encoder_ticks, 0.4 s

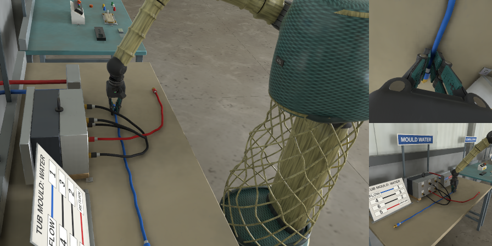R joints 109 14 17 81 -47 -37 122, 842 -255 21, 1 -9 -100, 100 1 1, 12. Torso joints 769. Camera 1036 1191 925, -30 -78 -54, -95 28 12
3289,2212,2243,2973,1512,1632,3433,12,769

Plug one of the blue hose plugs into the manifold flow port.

3320,2227,2251,2999,1489,1627,3345,0,769
